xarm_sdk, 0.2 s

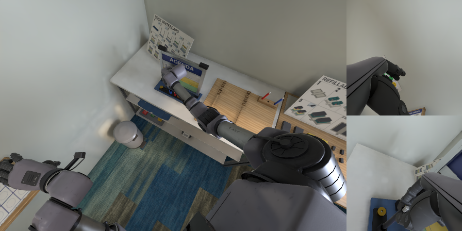R 662 -419 140, 11 2 -99, 96 -27 10, 5, tips 15 35 124, 21 56 126, 5 55 124, -12 43 56, -28 40 51. L 560 273 397, 65 28 -71, -56 -45 -69, 96, tips 15 12 123, 26 -105 124, 5 -106 125, -16 -106 122, -40 -102 103. Base. Camera 202 -42 869, 29 -28 -92, -70 -71 0
right.set_servo_cartesian([662.2, -418.9, 140.3, 174.3, -3.0, 74.7])
right.set_gripper_position(46)
right.move_thumb(15.4, 35.2, 124.0)
right.move_index(21.2, 55.7, 126.0)
right.move_middle(5.0, 55.2, 124.2)
right.move_ring(-11.8, 42.7, 55.7)
right.move_little(-27.8, 40.3, 50.7)
left.set_servo_cartesian([559.8, 273.2, 397.0, -135.6, -7.4, -58.7])
left.set_gripper_position(850)
left.move_thumb(15.0, 12.0, 123.1)
left.move_index(25.9, -105.4, 124.4)
left.move_middle(5.0, -106.2, 125.3)
left.move_ring(-16.1, -106.3, 121.7)
left.move_little(-39.7, -102.0, 103.2)
base.move(0.0, 0.0, 0.0)

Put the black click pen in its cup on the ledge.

right.set_servo_cartesian([662.3, -418.9, 135.4, 174.2, -3.0, 74.7])
right.set_gripper_position(0)
right.move_thumb(17.5, 45.2, 121.1)
right.move_index(20.2, 46.8, 122.1)
right.move_middle(5.0, 54.3, 124.0)
right.move_ring(-11.6, 42.5, 56.0)
right.move_little(-27.3, 39.5, 51.4)
left.set_servo_cartesian([559.7, 273.2, 397.0, -135.7, -7.4, -58.7])
base.move(-0.1, 0.2, 0.0)
